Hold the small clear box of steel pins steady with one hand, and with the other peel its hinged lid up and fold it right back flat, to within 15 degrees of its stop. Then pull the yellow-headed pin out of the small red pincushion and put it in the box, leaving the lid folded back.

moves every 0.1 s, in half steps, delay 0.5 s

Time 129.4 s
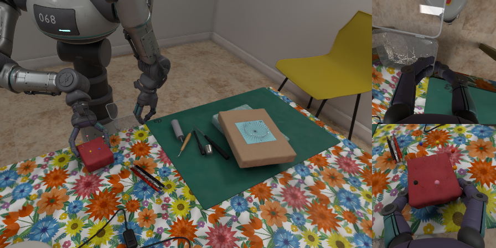C540 R454613358536557426410500456059t500465596i508535598m492535596e384589402 L479619394482598492581519555000t500505596i508496596m492496597e473525382

Rt500502500m500495501 L497498501504500502500
Rt500501500m500499500 L495498502508500501500
Rt500499500i500501500m500501500 L488498502510500502500
L486496498510498502500
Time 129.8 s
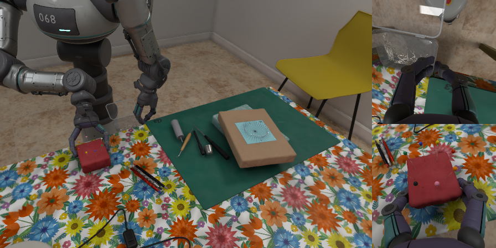C540 R453614358529557423406500465059t500465596i508535598m492535596e387590404 L479619394482598492581519555000t500505596i508496596m492496597e473525382

Rt500499500i500502500m500501500 L486496496508498501500
Rt500499500i500502500m500501500 L490496498504500500500
Rt500495500i500505500m500505500 L496498500503500499500
Rt500492500i500509500m500509500
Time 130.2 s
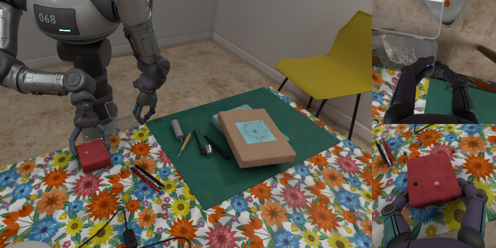C540 R453614358529557423406500465060t500464596i508535598m492535596e387590404 L479619394482598496581518556000t500504596i508496596m492496597e474524383

Rt500492500i500509500
Ri500506499m500505500
Ri500502499
hold
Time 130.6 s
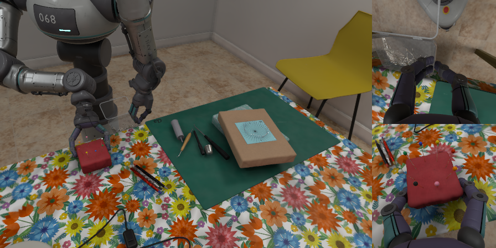C540 R453614358529557423406500465064t500462596i508537598m492537596e387590404 L476618394481598500581515557000t500504596i508496596m492496596e475522384

L498498499500502500500
Rt500496500i500503500m500503501 L498492499499506502500
L496484500499508502500
R497494507 L497476501503508503500
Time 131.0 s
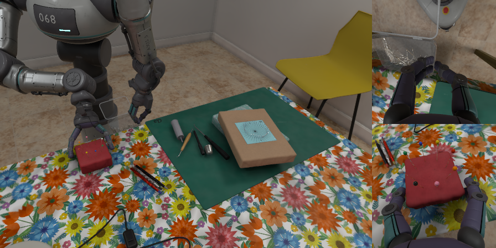C540 R453614358529557423406500465081t500454596i508546597m492546596e387590404 L476618394481598501581515557000t500504596i508496596m492496596e475522384

R493486517i500501500 L500470500507506505500t500485492m500514492
R491478527 L504470495e565468542
R489470532 L507474488502500501500e494476519
R489470530505490504500 L512482481499500497500e458484502
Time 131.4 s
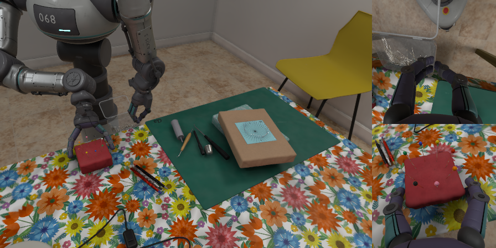C540 R453614358529557423406500465083t500451596i508548597m492548597e387590404 L476617394481598501582516555000t500504596i508496596m492496596e476521385

R492474525509478508500 L517488475493500495500e473492502
R499476532513472510500 L523498466488500493500e505498504
R506474542513472510500 L525504461484500491500e526504505
R513478547513472510500 L522508464486500492500e532508502
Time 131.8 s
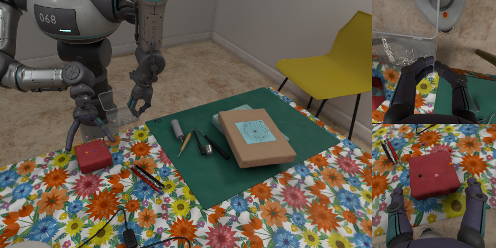C540 R452611362529557423406500465083t500449596i508549597m492549597e385591404 L476611393478598504583517553000t500504596i508496596m492496596e486514392

R517484548513472510500 L518510473488500493500e523510497
R517492542513472510500 L512510481489500495500e495512487
R516498533514472508500 L507510488491502496500e467512480
R511504520514472508500 L505508493493502495500e470512483
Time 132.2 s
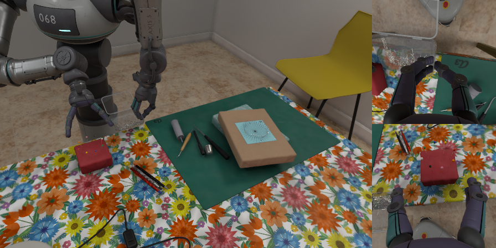C540 R451605369537564433413498450083t500449596i508549597m492549597e381588402 L480609386483598498584516552000t500504596i508496596m492496596e482512393

R505506509511472509500 L501506498e486508492
R501502503507482505500 Le497504497
hold
R500500500
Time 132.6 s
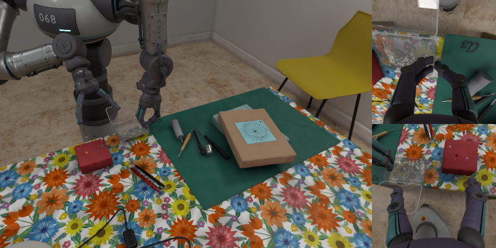C540 R455602379545573449426498433083t500449596i508549597m492549597e382586400 L484612381487599489585517550000t500504596i508496596m492496596e485514392

hold
hold
R500506500 L500502500
R500514500 L500504500
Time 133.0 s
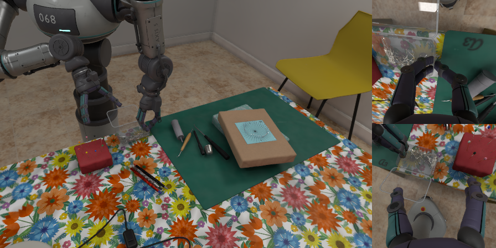C540 R456603381548578461438500422083t500449596i508549597m492549597e381583398 L484613380489599487586516549000t500504596i508496596m492496596e481516389

R500520500 L500504500
R500520500 L500504500
R500518500
R499514502
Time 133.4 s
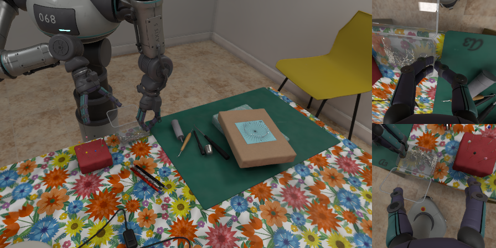C540 R456603381549578461437500422083t500449596i508549597m492549597e381583398 L484613380489599488586516549000t500504596i508496596m492496596e481516389

R499512502
R497510501
R497508501
R499506502
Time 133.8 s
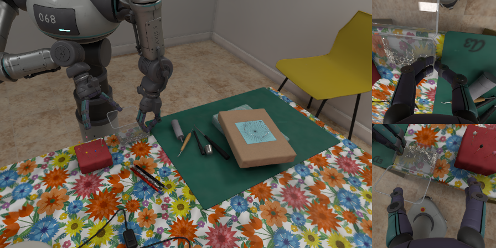C540 R456607381548578461437500422083t500449596i508549597m492549597e381585399 L484614380489599488586516549000t500504596i508496596m492496596e480517388

hold
hold
hold
R500492500
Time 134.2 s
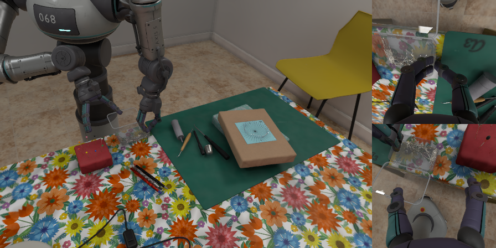C540 R456610381548578461437500422083t500449596i508549597m492549597e380586400 L484614380489599488586516549000t500504596i508496596m492496596e480517388

R500484500
R494476498e500494496
R490472493500502500500e496494494 Le499500502
R484476491494512498500e492498499
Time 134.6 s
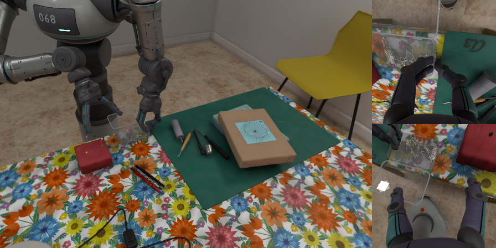C540 R456611381548578461437500422083t500449596i508549597m492549597e380586400 L484614380489599488586516549000t500504596i508496596m492496596e480517388

R481486488490522493500e491506505
R483494480489526491500
R482498471487528490500 Li500512493m500513493
R487504464487530490500
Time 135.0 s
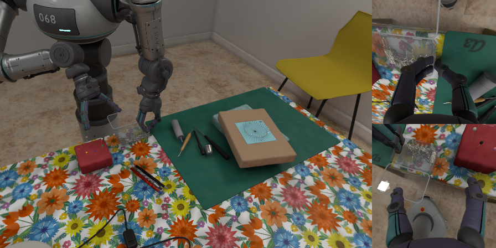C540 R455607381548578461437500422083t500449596i508549597m492549597e380585400 L484614380489599488585516549000t500504596i508496596m492496596e480517388

R494510463487528490500
R500514463487528490500
R505516467487528490500
R506516474486528492500
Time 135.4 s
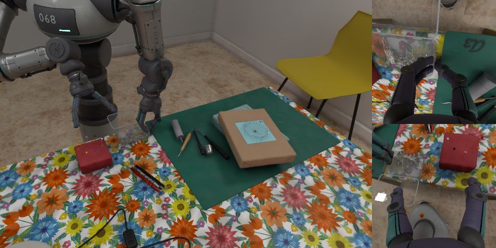C540 R451604377545573448426498433083t500449596i508549597m492549597e378586400 L484614380489599488586516549000t500504596i508496596m492496596e480517388

R507512483488526493500
R503506493493516495500
Re506508507
hold
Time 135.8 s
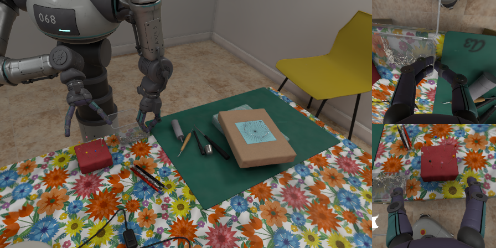C540 R450606368537564432413499451083t500449596i508549597m492549597e379588402 L484614380489599488586516549000t500504596i508496596m492496597e480517388

hold
L503492499
L507484494502500501500e531484520
L514478488501508498500e542480529
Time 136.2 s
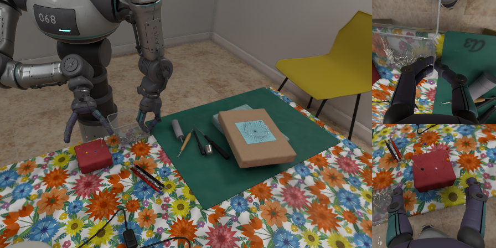C540 R451609365529558423406500465083t500449596i508549597m492549597e384591404 L484614380489599488586516549000t500504596i508496596m492496597e480517388

R501500498 L520474483500518496500e511480520
R503504493 L529470473500520496500e455488498
R504510484 L537470464502522494500e432500486
R507514479 L546470452503522493500e447512482
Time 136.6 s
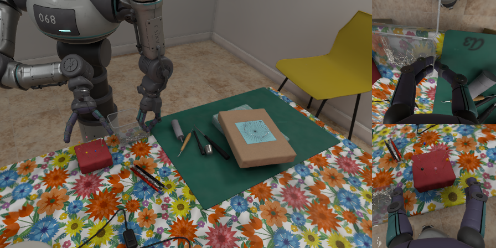C540 R451609365529558423406500465083t500449596i508549597m492549597e384592404 L485613380489599488586516549000t500504596i508496596m492496597e481516389

R509516478 L557472442502522494500
R509514480 L565476434502522494500
R507512483 L570480427500522494500
R505510487 L571488424500522494500
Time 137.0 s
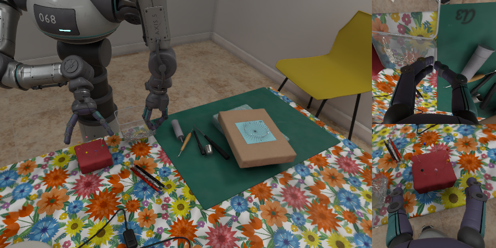C540 R451609364529558423406500465083t500449596i508549597m492549597e384592404 L490607375490599489591513539000t500504596i508496596m492496597e481512392

R503506493t500502500i500498500m500499500 L571496424500522494500
R502502496t500506500i500495500m500495500 L566502430500522496500
Rt500505500i500495500 L561508437500522496500
Rt500504500i500495500 L552514448500522494500
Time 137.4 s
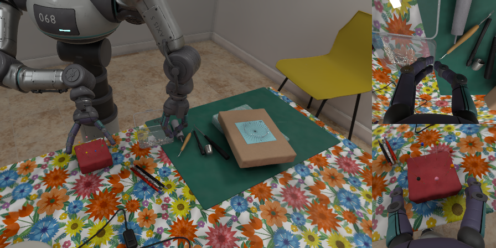C540 R453613359529558423406500465083t500449596i508549597m492549597e386591404 L503602362493599493597508523000t500504596i508496596m492496597e474517387

Rt500503500i500496500m500497500 L543518460499522493500
Rt500503500i500496500m500497500 L532520470499522493500
Rt500503500i500496500m500497500 L524520480500520494500
Rt500503499i500496499m500497499 L514518488499512497500
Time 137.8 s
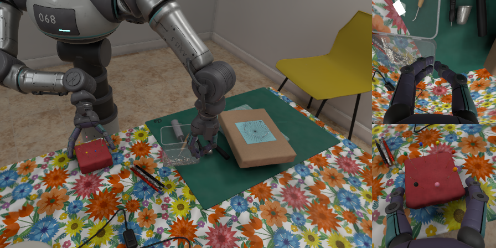C540 R453614358529558423406500465081t500453597i508546597m492546598e387591404 L518601346496600494600505507000t500504596i508496596m492496597e482529381

Rt500503500i500496500m500497500 L509514495
Rt500503500i500495500m500497500 L505508498
Rt500498500i500499500m500496500 L501502498500500500500
hold
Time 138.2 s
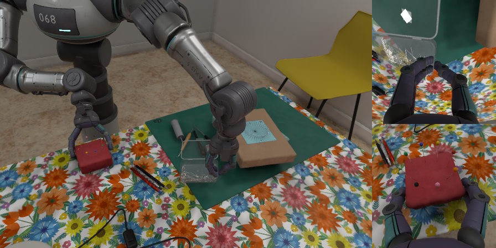C540 R454614358529558423406500465073t500457597i508541597m492542597e387591404 L527606338500600496600500490000t500504596i508496596m492496597e491543380

Rm500496500
Rt500504500i500498500m500499500 L500500500
Rt500509501i500494501m500497501 L500504500
L500510500
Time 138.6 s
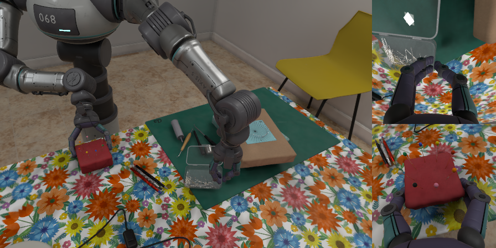C540 R454614358529558423406500465068t500459596i508537597m492539597e387591404 L529608337500600495599499487000t500504596i508496596m492496597e495549380

Ri500494501m500494501 L502512501
Ri500494500m500493500 L504512502501500503500
L504510500
L504510500501500503500
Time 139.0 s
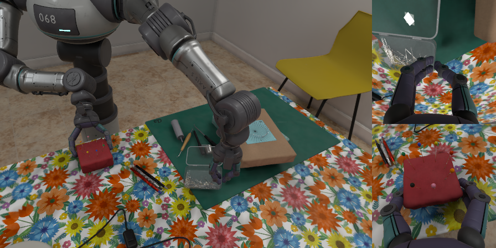C540 R454614358529558423406500465067t500458596i508536597m492537597e387591404 L528609337501600495599499487000t500504596i508496596m492496597e495549380

L502510501
L502508501499500502500
L500504500
hold
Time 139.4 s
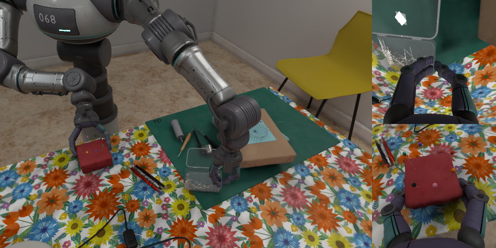C540 R454614358529558423406500465064t500460596i508535597m492536597e387591404 L529611337499600496599500487000t500504596i508496596m492496597e496552381

hold
Rt500508500i500495500m500494500 Lt500488494i500509495m500510495
Lt500496498i500503498m500503498
Lt500501500i500499500m500499500
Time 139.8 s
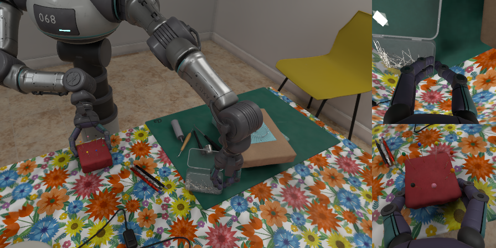C540 R454614358529558423406500465063t500460596i508534597m492535597e387591404 L530613337498600496599501487000t500504596i508496596m492496597e498556382

hold
Lt500501500m500499500
Lt500501500i500499500
Lt500503500i500497500m500497500
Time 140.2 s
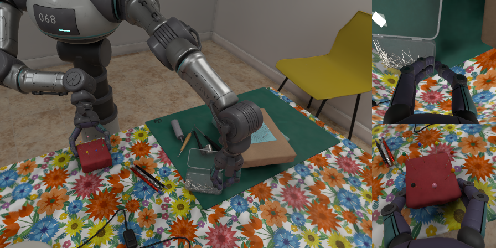C540 R454614358529558423406500465061t500462596i508533597m492534597e387591404 L529613337498600496599501487000t500504596i508496596m492496597e498556382

Lt500507499i500493500m500494500
Li500494500
Lt500504500i500496500
hold
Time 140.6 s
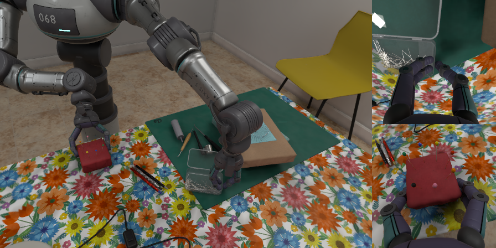C540 R454614358529558423406500465060t500463596i508533597m492534597e387591404 L529613337498600496599501487001t500506597i508494596m492494597e498556382

hold
Lm500499500
hold
hold
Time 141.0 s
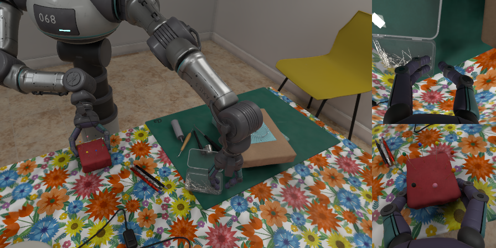C540 R454614358529558423406500465059t500463596i508533597m492534597e387591404 L529613337498600496599501487012t500512596i508489596m492489597e498556382

L500492500
L500484500
L497478501
L495472502
L488464503
L477462508
L467464512e465434496
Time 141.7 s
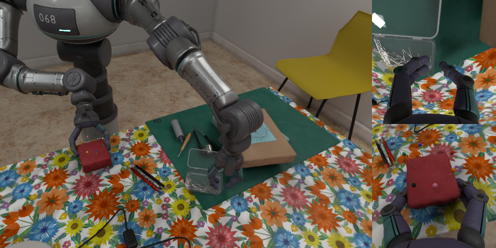C540 R454614358529558423406500465059t500463596i508533597m492533597e387591404 L529612337498600496599501487014t500513596i508488596m492488597e498556382

L461470514e461440499
L474482511e475466498
hold
hold
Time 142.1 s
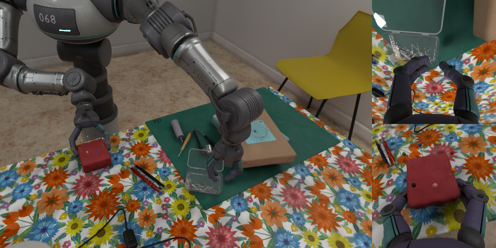C540 R454614358529558423406500465059t500463596i508532597m492533597e387591404 L527605338498600495599501487014t500513596i508488596m492488597e493545380

L500500500
hold
Lt500506502i500494502m500495502
Lt500517503i500483503m500483503
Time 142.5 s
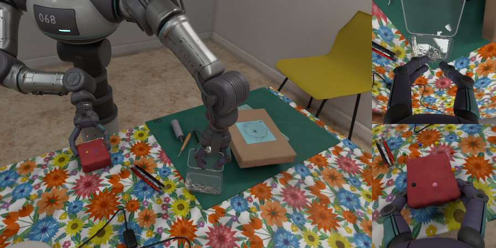C540 R453614358529558423406500465059t500463596i508532597m492533597e387591404 L521601340498600496599501487014t500513596i508488596m492488597e488537380

Lt500528502i500471502m500471502
Lt500531498i500470499m500469498
Lt500523496i500476497m500477496
Li500487497
Lm500494498
hold
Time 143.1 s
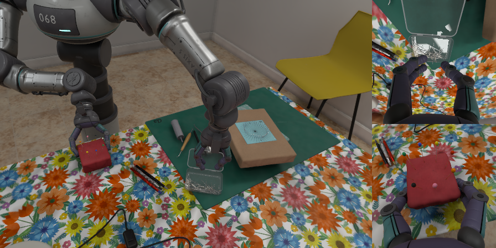C540 R454614358529558423406500465059t500463596i508532597m492533597e387591404 L521601340498600496599501487032t500522599i508479599m492479600e488537380

Lt500501500
L499498502501498503500t500496501i500502500m500503501
L495496502508486508500t500490498i500505500m500507500
L490494502513476514500t500488495i500509499m500510498
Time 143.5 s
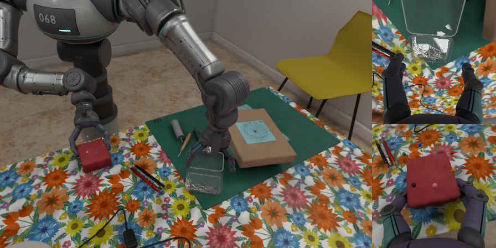C540 R454614358529558423406500465059t500463596i508532597m492533597e387591404 L521601340498600496599501487083t500548596i508453597m492453597e488537380

L488494503515472517500t500489493i500510495m500511494
L485492505515470517500t500491491i500511491m500511491
L480490507515470517500t500491492i500511490m500511490
L477490508515470517500t500490494i500510491m500510492
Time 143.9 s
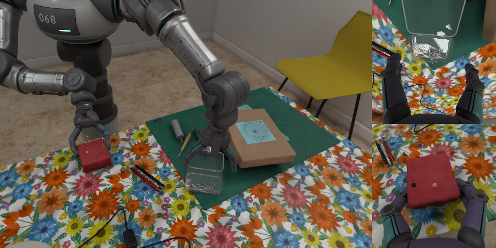C540 R454614358529558423406500465059t500463596i508532597m492533597e387591404 L521600340497600497599503489083t500548596i508452597m492452597e488538380

L475490507515470517500t500491497i500510495m500510496
L473490508516470518500t500492498i500510497m500510498
L468490508515472517500t500491499i500510499m500510499
L465490511515472515500t500492500i500511500m500511500
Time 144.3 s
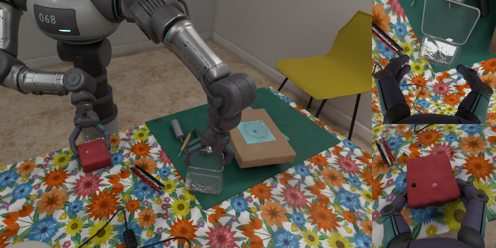C540 R454614358529558423406500465059t500463596i508532597m492533597e387591404 L518599340486599505599514508059t500535590i508464593m492465593e491541380

L460488511515470517500t500491500m500505500
L457490510515470517500i500505500m500505500
L455490509515472517500t500497500i500501499m500501499
L452492510515472517500t500504499i500503498m500504498
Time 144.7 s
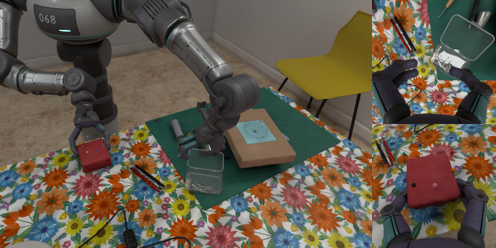C540 R454614358529558423406500465059t500463596i508532597m492533597e387591404 L513597342471595511592524532036t500524584i508476585m492477585e492543380

L450492509515470517500t500504500i500502500m500502500
L448492511517470516500t500499500m500502500e484476502
L448494511515472517500t500498500i500500501m500500501
L446496510515472517500t500494498i500503499m500503499
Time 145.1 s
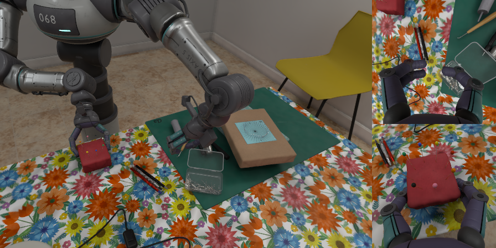C540 R454614358529558423406500465059t500463596i508532597m492533597e387591404 L504595344457589513579530554017t500515584i508486585m492485585e490540380

L447498508515470517500t500498500i500501500m500501500
L448498506515470517500t500498500
L448500506515472517500t500496499i500504499m500503499
L450502505515472515500t500500501i500501500m500500501
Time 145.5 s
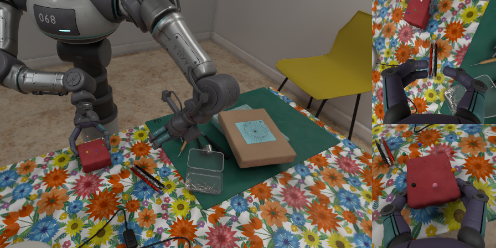C540 R454614358529558423406500465059t500463596i508532597m492533597e387591404 L493593346443581512560531573017t500517584i508488584m492488584e486535380

L451502503515470517500t500500501i500499501
L454504502515470517500i500498501m500498501
L456506501515472517500
L461506501515470517500
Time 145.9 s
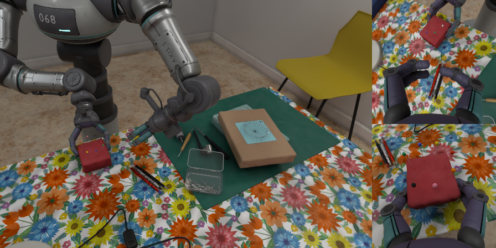C540 R454614358529558423406500465059t500463596i508532597m492533597e387591404 L480592348429571506535528589012t500512583i508489584m492489584e480530381

L463506500515470517500
L466508499515472517500
L470510498516472518500
L475510498517470516500
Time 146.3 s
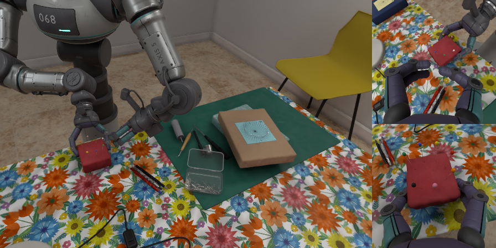C540 R454614358529558423406500465059t500463596i508532597m492533597e387591404 L470593348422562498514522597010t500512584i508490585m492490585e478529381

L477510497515470515500
L480510496513470516500
L483508495515470517500
L486508496515472517500
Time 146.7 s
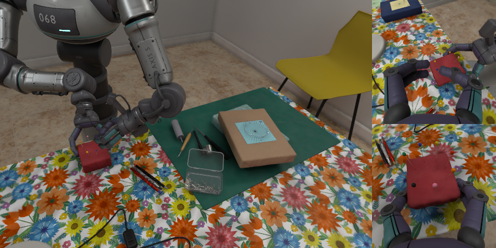C540 R454614358529558423406500465059t500463596i508532597m492533597e387591404 L462595348416552486491511599011t500512584i508489585m492489585e476528381

L488508497515472517500
L490506498513474514500
L494504498508484508500
L498500499503494503500
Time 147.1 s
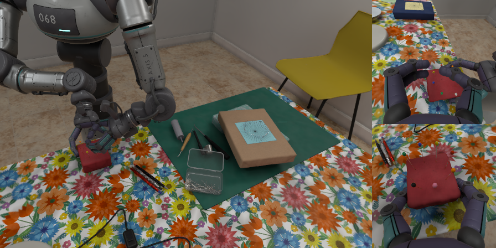C540 R453614358529558423406500465059t500463596i508532597m492533597e387591404 L457597347415544473468497595011t500512584i508489585m492489585e477530380

hold
hold
L502506501498498499500
L504514500498494499500
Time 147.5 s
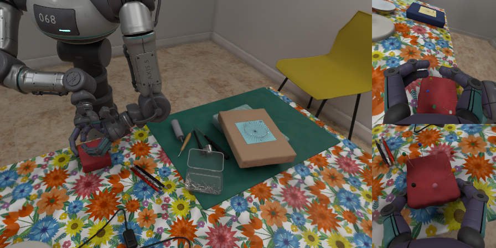C540 R454614358529558423406500465059t500463596i508532597m492533597e387591404 L454599346417538459450482585011t500512584i508489585m492489585e478531380

L503520503
L500522504
L500522506
L500522506
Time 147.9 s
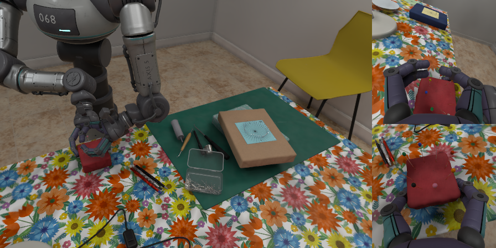C540 R454614358529558423406500465059t500463596i508532597m492533597e387591404 L454599346417537457448480583011t500512584i508489585m492489585e478531380

L500520506
L500516504
hold
L500502500
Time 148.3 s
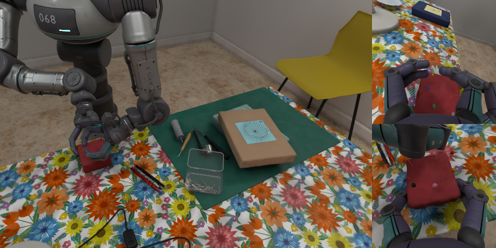C540 R454614358529558423406500465059t500463596i508532597m492533597e387591404 L454603346419537455446480582011t500512584i508489585m492489585e479534379

hold
hold
Lt500497500i500502500m500502500
Lt500494500i500505500m500505500
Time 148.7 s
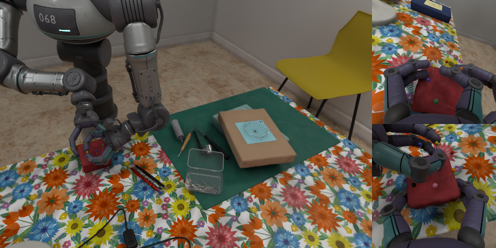C540 R454614358529558423406500465059t500463596i508532597m492533597e387591404 L454607347419537455446480582011t500512584i508489585m492489585e480538378

Li500505500m500505500
Lt500496500i500505500m500505500
Lt500496500i500505500m500505500
Li500505500m500505500
Lt500499499i500501499m500503499
Lt500499497i500503497m500501498
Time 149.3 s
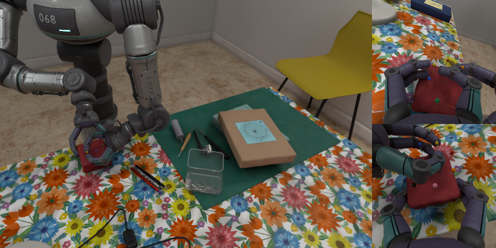C540 R454614358529558423406500465059t500463596i508532597m492533597e387591404 L454607347419537455446480582006t500508584i508492585m492491585e480538378

Lm500501498
Lt500497498i500504498m500502499
hold
Lt500498500
